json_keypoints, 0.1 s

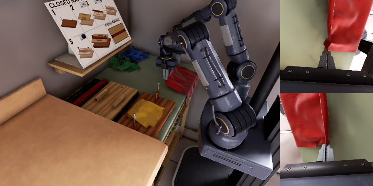R 434 -352 74, -7 -8 -99, 100 -1 -7, 2. L 438 -118 75, -7 0 -100, -100 -1 7, 2. Base. Camera 161 797 680, 35 -71 -61, -89 -45 1
{"right": {"points": [443.1, -342.6, 193.4, 423.0, -351.6, 74.9, 445.2, -351.7, 73.3]}, "left": {"points": [447.2, -118.0, 194.5, 427.5, -117.9, 75.7, 449.4, -117.7, 74.1]}, "base": [0.0, 0.0, 0.000]}

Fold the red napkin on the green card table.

{"right": {"points": [478.1, -345.2, 184.3, 457.8, -355.5, 65.8, 482.5, -355.7, 64.2]}, "left": {"points": [483.8, -116.0, 184.5, 465.6, -114.1, 65.5, 485.6, -113.9, 64.1]}}
